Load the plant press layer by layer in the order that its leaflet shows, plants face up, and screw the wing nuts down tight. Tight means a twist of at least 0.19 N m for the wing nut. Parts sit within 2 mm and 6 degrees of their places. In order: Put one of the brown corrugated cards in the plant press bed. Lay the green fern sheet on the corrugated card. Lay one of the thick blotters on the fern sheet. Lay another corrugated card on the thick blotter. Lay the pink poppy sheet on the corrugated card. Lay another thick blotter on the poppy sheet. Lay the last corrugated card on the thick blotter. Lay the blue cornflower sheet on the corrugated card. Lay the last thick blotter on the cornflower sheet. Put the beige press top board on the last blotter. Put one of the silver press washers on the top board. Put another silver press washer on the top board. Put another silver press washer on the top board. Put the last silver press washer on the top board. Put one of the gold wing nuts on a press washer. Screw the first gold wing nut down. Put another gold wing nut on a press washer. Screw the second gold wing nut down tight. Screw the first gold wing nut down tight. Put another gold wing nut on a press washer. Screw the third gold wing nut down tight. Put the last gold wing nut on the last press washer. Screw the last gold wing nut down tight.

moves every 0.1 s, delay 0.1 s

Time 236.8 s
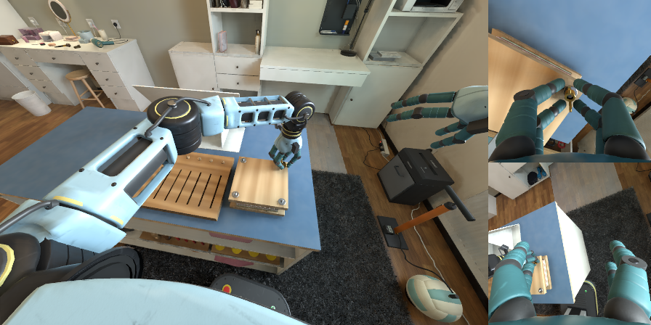C551 R602561328488582557588535467112t519434631i519566631m481566631r481434631e624547228 L534616345500600499594500533014t518515631i519484631m481486631r481515631e464554314 E517550

L498493499502500500500
L496487500504500501500t500496500i500504500m500504500r500496500
L492484500513500504500
L487485500521501508500t500496500i500504500r500496500
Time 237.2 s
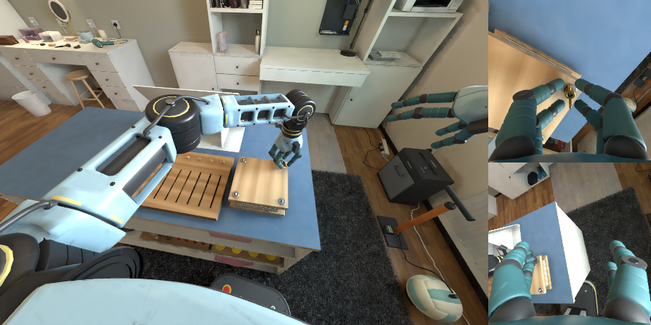C551 R603561328488582557588535467112t519434631i519566631m481566631r481434631e624547228 L534613345500600502594500533011t518513631i519486631m481486631r481514631e463552315 E517550

L483488500528500510500t500496500i500504500m500504500r500496500
L482493500529500510500t500496500i500504500m500504500r500500499
L486500500522500507500t500496500i500504500m500504500r500501500
L491507500514500505500t500496500i500504500m500504500
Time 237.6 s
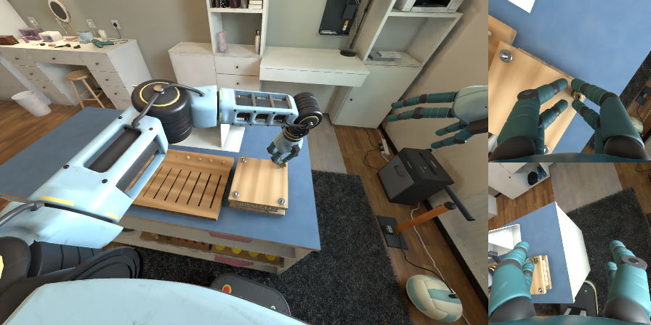C551 R603561328488582557588535467112t519434631i519566631m481566631r481434631e624547228 L529609346490595530594500533001t518508631i519491631m481491631r481512631e460545315 E517550

L494509504t500496500i500504500m500504500
L496508508t500497499i500506498m500505498r500494498
L502505514t500494497i500511495m500509496r500488496
L511503518t500497498i500506497m500503498r500494498
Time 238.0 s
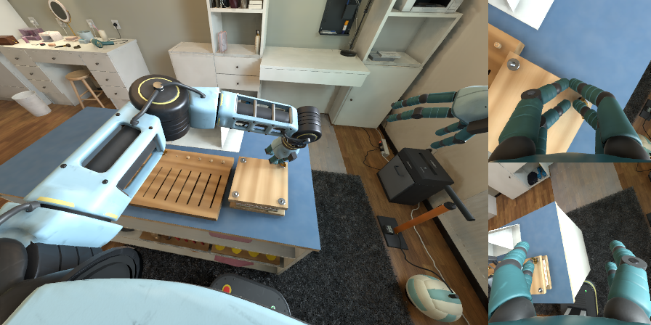C551 R603561328488582557588535467112t519434631i519566631m481566631r481434631e624547228 L527611348486591538594500533000t518506631i519493631m481496630r481510630e461545315 E517550

L522502517t500497499i500505498m500502499r500497499
L529501512
L530502502t500497499m500503499
L527501491
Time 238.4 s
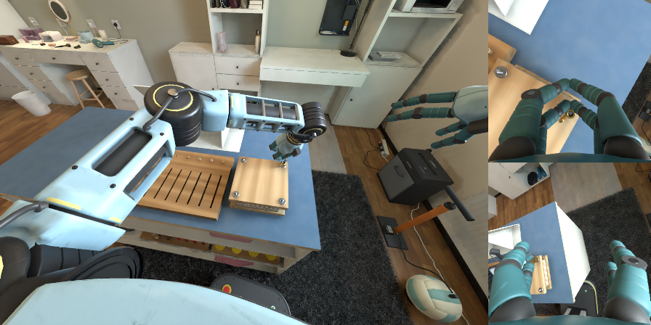C551 R603561328488582557588535467112t519434631i519566631m481566631r481434631e624547228 L535612353486592537594501533000t518506631i519493631m481495630r481508630e470548312 E517550

L516500481i500504498
L504500476
L490501475t500498499
L479501478m500503499
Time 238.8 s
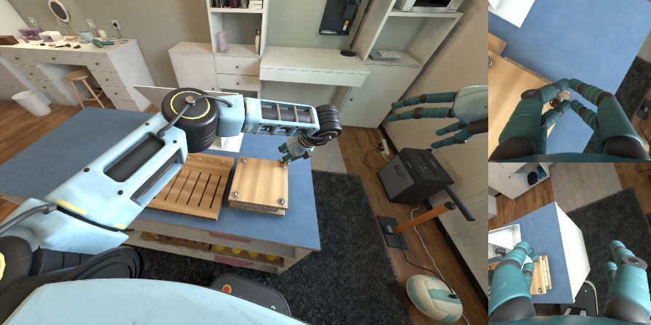C551 R602561328488582557588535467112t519434631i519566631m481566631r481434631e624547228 L539612348486591538594500533000t518506631i519493631m481495630r481509630e472548311 E517550

L470501485
L467501493
L471501505
L480501513
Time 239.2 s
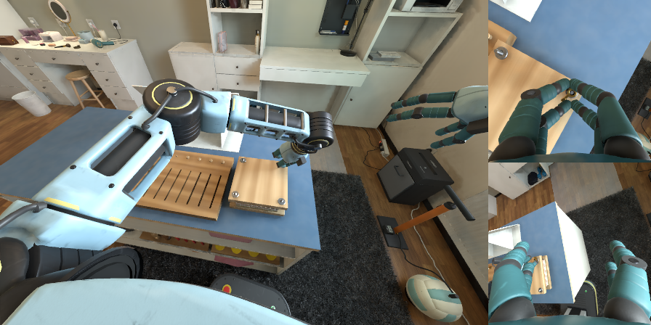C551 R602561328488582557588535467112t519434631i519566631m481566631r481434631e624547228 L530612344487591538594500533000t518506631i519493631m481496630r481509630e462545314 E517550

L489501513
hold
hold
hold
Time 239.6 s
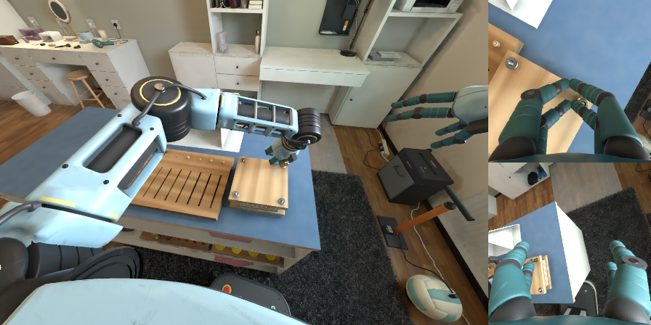C551 R603561328488582557588535467112t519434631i519566631m481566631r481434631e624547228 L527612347486592538594500533000t518506631i519493631m481496630r481509630e461546315 E517550

hold
L501501508
L505501516
L514501519
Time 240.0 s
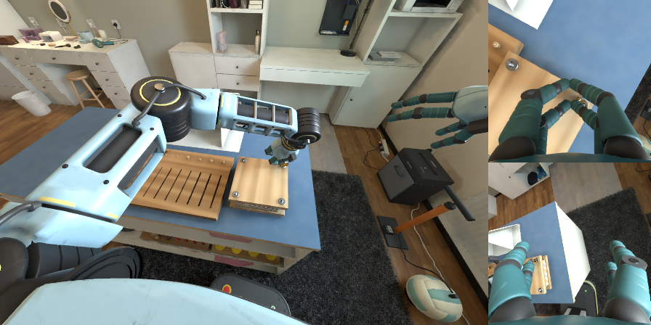C551 R603561328488582557588535467112t519434631i519566631m481566631r481434631e624547228 L528612349486592538594501533000t518506631i519493631m481495630r481508630e462546315 E517550

L523501517
L529501508
L530502498
L523501487t500498499i500503498
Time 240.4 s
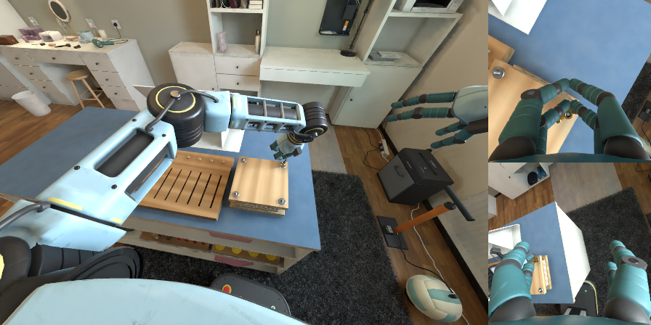C551 R603561328488582557588535467112t519434631i519566631m481566631r481434631e624547228 L536612353486592537594501533000t518506631i519493631m481495630r481508630e471549311 E517550

L513500479
L499500475
L487501475
L475501480
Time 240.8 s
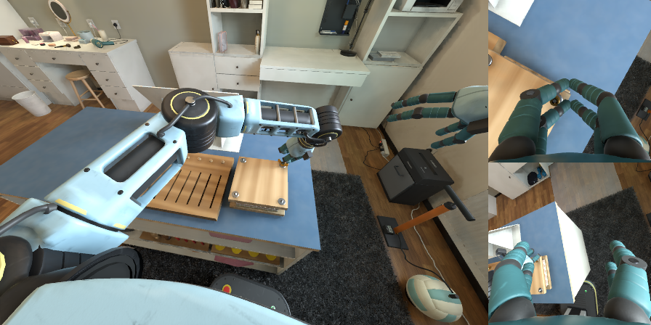C551 R602561328488582557588535467112t519434631i519566631m481566631r481434631e624547228 L538612346487591538594500533000t518506631i519493630m481496630r481509630e471548311 E517550

L468501487e471488510
L467501497e471490509
L471501507e476491506
L481501516e486498504
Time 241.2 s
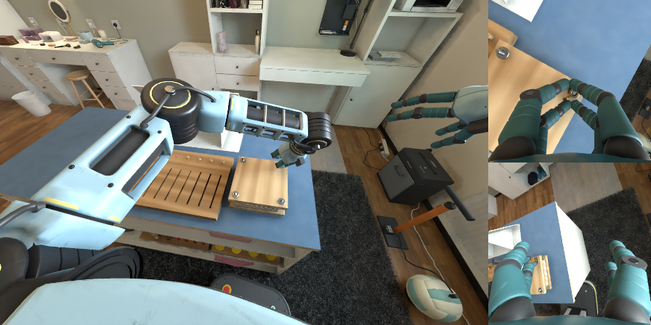C551 R602561328488582557588535467112t519434631i519566631m481566631r481434631e624547228 L530612344487591539595500533000t518506631i519493630m481496630r481509630e462545315 E517550

L492501523e499502501
L506501524e512504497
L518501522
L527501514
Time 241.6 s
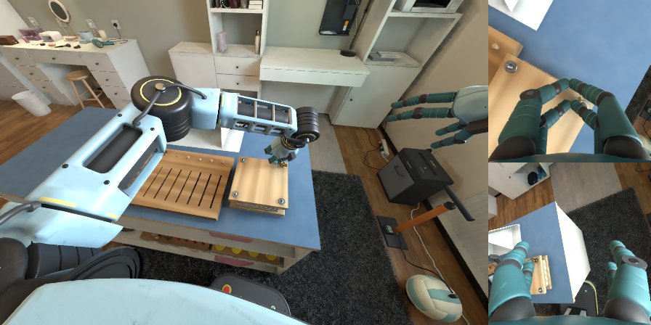C551 R603561328488582557588535467112t519434631i519566631m481566631r481434631e624547228 L528612350486592537594501533000t518506631i519493630m481495630r481508629e464546314 E517550

L531502506
L529501494
L522501485
L509500477
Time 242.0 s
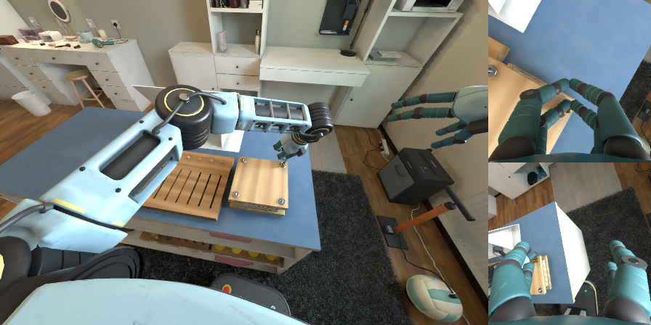C551 R603561328488582557588535467112t519434631i519566631m481566631r481434631e624547228 L537613352486592537594501533000t518506631i519493630m481495631r481508630e473548310 E517550

L496501474
L483501476
L473502481
L468501491
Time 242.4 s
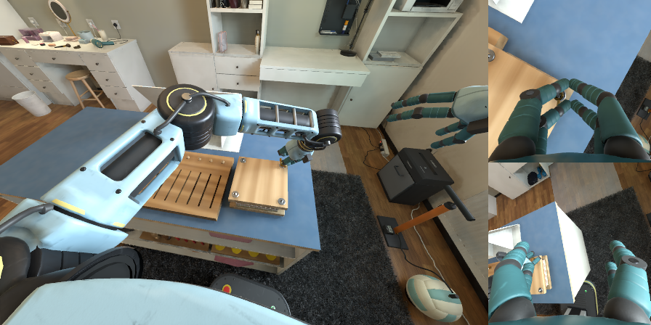C551 R602561328488582557588535467112t519434631i519566631m481566631r481434631e624547228 L536613344487591538594500533000t518506631i519493630m481496630r481509630e469546312 E517550

L467501500
L474501511
L484501519t500499499
L496501522
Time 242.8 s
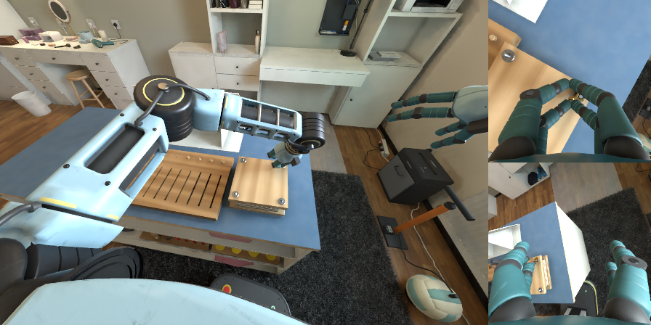C551 R602561328488582557588535467112t519434631i519566631m481566631r481434631e624547228 L528613345487592538595500533000t518506631i519493630m481496630r481509630e461545315 E517550

L505501521
L510501515
L510501511t500498499
L508502506
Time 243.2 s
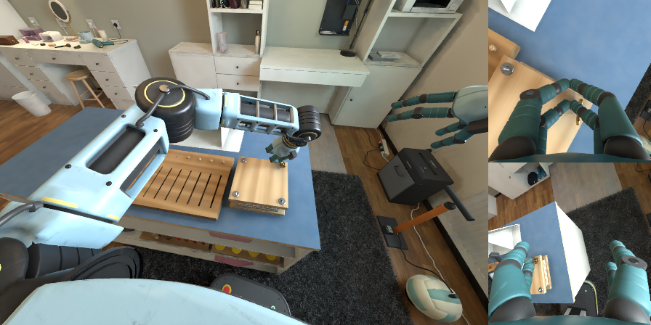C551 R603561328488582557588535467112t519434631i519566631m481566631r481434631e624547228 L530613352486592537594501533000t518506630i519493630m481493631r481505628e464546315 E517550

Li500504499r500502501
Lm500505498
hold
hold
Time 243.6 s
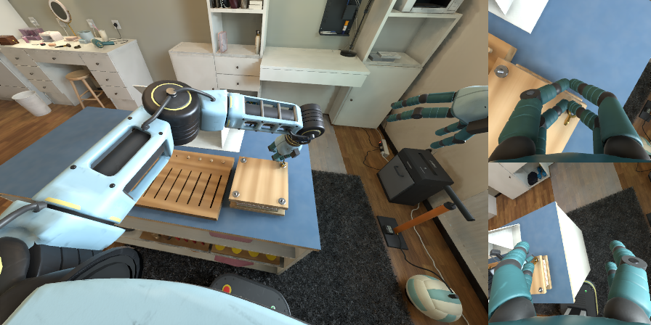C551 R603561328488582557588535467112t519434631i519566631m481566631r481434631e624547228 L531613352486592538594501533000t518506630i519493631m481492632r481504627e465547314 E517550

L501499501r500504502
L501495501
L499487502500499499500
L493481502500497498500i500503498m500504497
